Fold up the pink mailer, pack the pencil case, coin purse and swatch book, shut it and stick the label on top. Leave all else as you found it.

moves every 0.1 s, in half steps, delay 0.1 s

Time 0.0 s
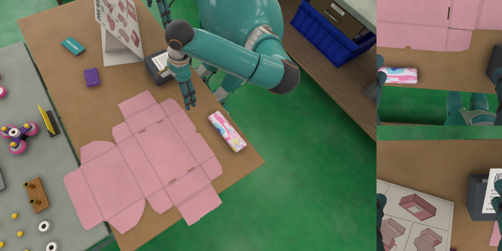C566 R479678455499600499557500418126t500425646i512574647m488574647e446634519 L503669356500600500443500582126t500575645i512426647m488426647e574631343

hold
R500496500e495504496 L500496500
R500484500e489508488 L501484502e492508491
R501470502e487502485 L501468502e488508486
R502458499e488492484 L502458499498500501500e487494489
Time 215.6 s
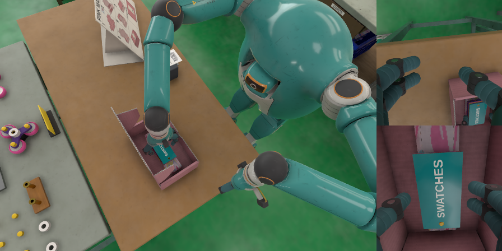C566 R489705317500600500582500557069t500456645i512542646m488542646e494622387 L546685278484599505407487467069t500544646i512458647m488458647e627627253

R506464503 L470494476508532514500
R515458510499500503500 L470494476508532514500
R521454516498500504500 L470494476508534514500
R528452521496500505500 L470494476506534515500m500499500
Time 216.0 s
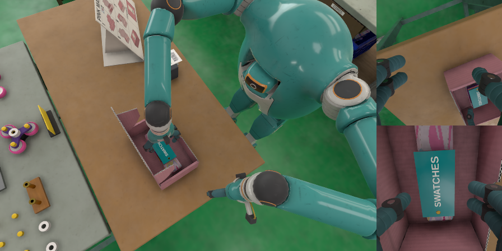C566 R491697319499600499582502557069t500456645i512542646m488542646e494615390 L540683274478596515403480486081t500550645i512451646m488452647e627629253

R533452522495500507500t500504500i500496500m500496500 L468494477506534515500
R528446516494500510500t500512500i500488500m500488500e509444525 L468496477508534514500
R515440510494500510500t500512500i500488500m500488500e512448521 L468498477508534514500
R504436500495500507500t500512500i500488500m500488500e513458518 L467498478507532517500
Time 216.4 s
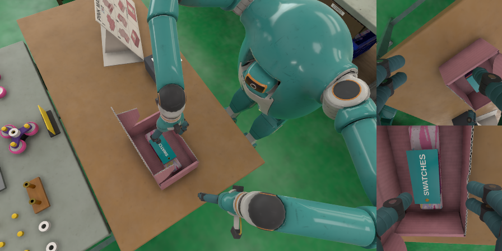C566 R497686322493600495582509556056t500463646i512536646m488536647e495604396 L533682269473593527405470509081t500550645i512451646m488452647e623633253

R496434493495500507500t500505500i500496500m500496500e514462513 L463498480505532518500e474516499
R493440492495500507500t500509498i500494499m500493499 L462508482505532518500
R494432490493500508500t500503500i500497500m500497500 L459502484505530520500
R493440492493500508500t500504500i500496500m500495500 L459514489506530522500
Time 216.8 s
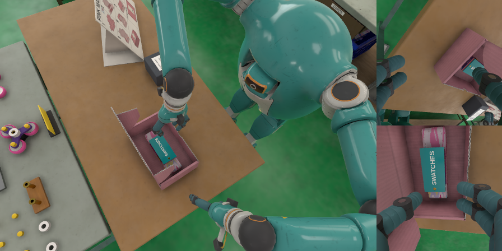C566 R496671321486598490581517556035t500474645i512527646m488526646e498597399 L524682265468586539416455531081t500550645i512451646m488451647e616638252

R492436491494500510500i500496501 L456514488504528523500
R492434491494500510500t500512497i500491498m500491498 L452518493505528525500
R492436491493500508500t500501500i500498500m500499500 L450522496503526526500
R492438491493500508500t500508498i500494499m500494499 L447526500502524529500
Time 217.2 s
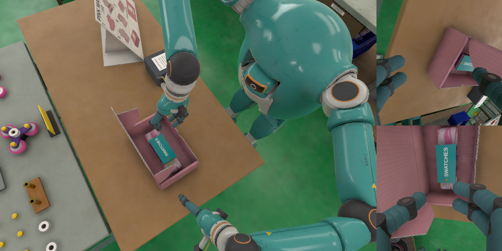C566 R495658319480597486580525555023t500480644i512521646m488521646e501591401 L515685263464579549431442544081t500550645i512451646m488451647e608645254

R491438489494500510500t500495502i500502501m500503501 L447526500502524529500
R488442484494500510500 L447528500504524528500
R486448476493500508500 L445528501504522528500
R479462468493500508500 L442530503502522529500
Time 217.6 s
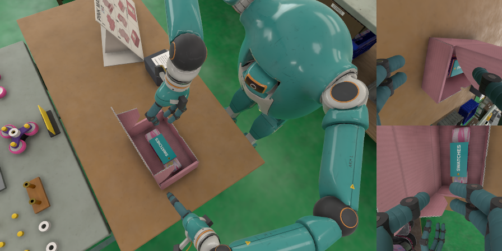C566 R492645316473594481578533554027t500477645i512521646m488522646e504587400 L503691264457570558454428552082t500550645i512451646m488451647e596654257

R476472461494500510500i500501500 L440528509502522529500
R474482458496500509500 L441524529504518523500
R471488457495500507500 L443518549502512515500
R471492457493500508500 L449512559499506507500
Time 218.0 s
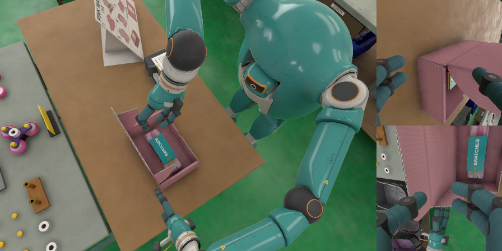C566 R487640308468592478576539552029t500476646i512523646m488523646e507589394 L491696268455560566475420555082t500550645i512451646m488451647e582659265

R473492456493500508500 L456508564
R472494454495500507500 L460504567500498500500
R474494458495500507500 L462504563
R485496474 L477504541
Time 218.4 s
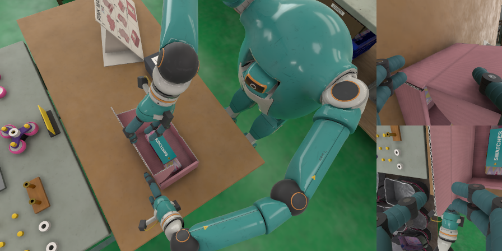C566 R480638298463589475574545551030t500476646i512523646m488523646e510593385 L481697282454559567477420555082t500550645i512451646m488451647e578661268

R495498491 L492500514
hold
R500500500
R498502501498500501500t500503500i500497500m500497500 L501500502
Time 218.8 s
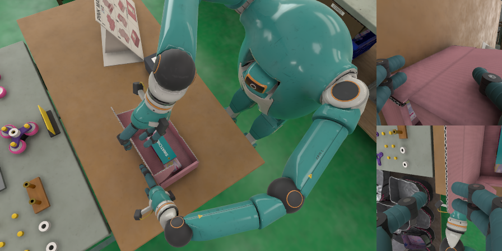C566 R479637296461588474573547550030t500476646i512523646m488523646e511594384 L479698285454559566477420555082t500550645i512451646m488451647e578661269

R498516501498500504500t500507498i500495499m500496499 L504500502
R500532500497500506500t500502500i500498500m500497500e494496513 L506500503
R500542500495500507500t500508498i500494499m500494499e492496514 L507500505500502500500
R500540500493500508500t500498501i500501501m500500501e492496514 L507500505
